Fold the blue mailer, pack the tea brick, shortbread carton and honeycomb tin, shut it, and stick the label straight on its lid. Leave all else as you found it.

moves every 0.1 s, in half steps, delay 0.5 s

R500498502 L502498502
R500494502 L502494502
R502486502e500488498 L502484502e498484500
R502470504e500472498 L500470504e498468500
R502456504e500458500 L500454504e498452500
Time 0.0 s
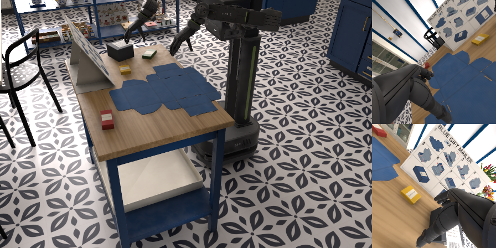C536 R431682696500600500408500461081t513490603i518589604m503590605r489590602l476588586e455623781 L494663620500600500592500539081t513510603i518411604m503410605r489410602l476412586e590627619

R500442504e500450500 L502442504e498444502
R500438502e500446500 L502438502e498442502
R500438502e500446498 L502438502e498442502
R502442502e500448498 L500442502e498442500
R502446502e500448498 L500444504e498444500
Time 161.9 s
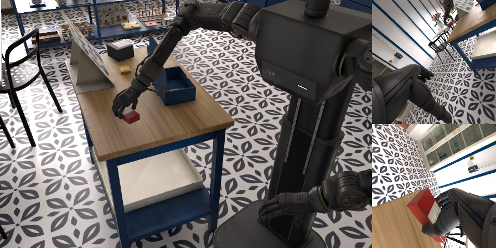C536 R443685521475594524430500428045t513510604i518567605m503568605r489567602l477564591e505610586 L561682397477597504594523475081t513510603i518411604m503411605r489410602l476412586e655607378

R600492395498456500500t499518497
R600492395498456498500
R598492396498456498500
R593492402498460498500
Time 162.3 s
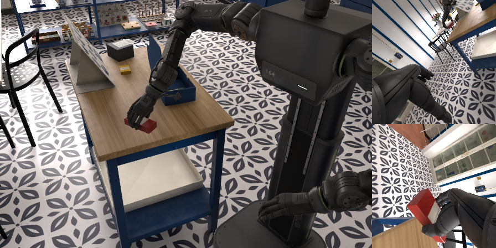C536 R459684504471594518450501414045t513509604i518567605m503568605r489567602l477564591e503613583 L561682397477597504594523475081t513510603i518411604m503411605r489410602l476412586e655607378

R566494432498470500500
R538494463
hold
hold
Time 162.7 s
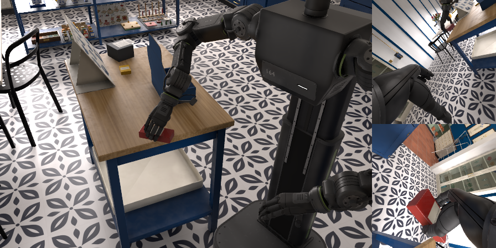C536 R476683487467594510473501404045t512509604i518567605m503568605r490567602l477564591e504628578 L561682397477597504594523475081t513510603i518411604m503411605r489410602l476412586e655607378

hold
hold
Rt501519497i499490499m500495499
hold
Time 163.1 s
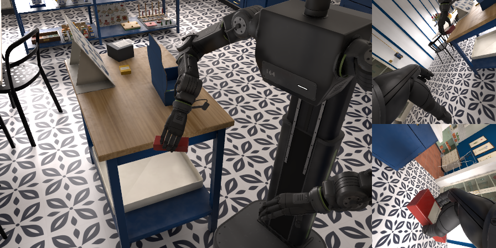C536 R488682474466594503491500400045t512509604i518567605m503568605r490567602l477564591e505638570 L561682397477597504594523475081t513510603i518411604m503411605r489410602l476412586e655607378

R500500502
hold
hold
Rt500518498
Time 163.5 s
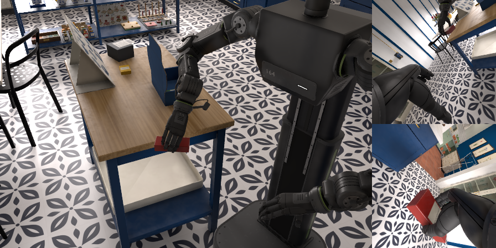C536 R488682473466594503492500400045t512509604i518567605m503568605r490567602l477564591e505639570 L561682397477597504594523475081t513510603i518411604m503411605r489410602l476412586e655607378

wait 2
B497500498
B488502492
R502498504500500500500 B476504484
B465507477
B455509471
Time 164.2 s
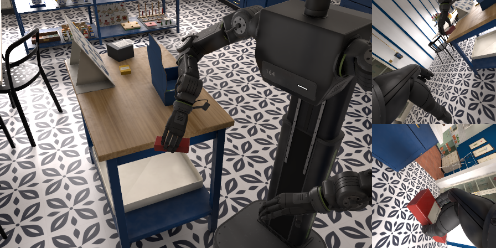C536 R488682473466594503492500400045t513510605i517567605m503568605r489567602l477564591e505639570 L561682397477597504594523475081t513510603i518411604m503411605r489410602l476412586e655607378

R506496503 B446510465
B441511461
B439512460
B440512460
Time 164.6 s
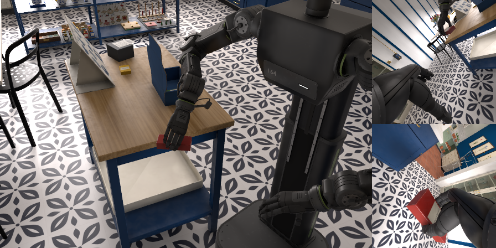C536 R491683478466594504489500401045t513510605i517567605m503568605r489567602l477564591e511638575 L562683400478597505593523472081t513510603i518411604m503411605r489410602l476412586e657607380

B443511462
B448510465
Rt499518497r501496499 B455508470
B465506477
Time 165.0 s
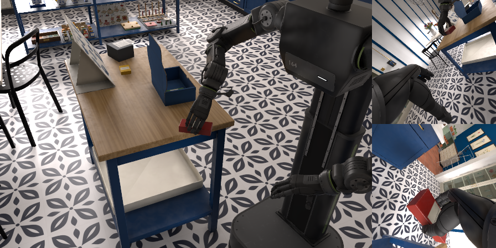C536 R511682501467594507479500402045t513510605i517567605m503568605r489567602l477564591e540638595 L574682416478597507590523463081t513510603i518411604m503411605r489410602l476412586e665607385

B477504485
B490502493
B498498499
B501492501
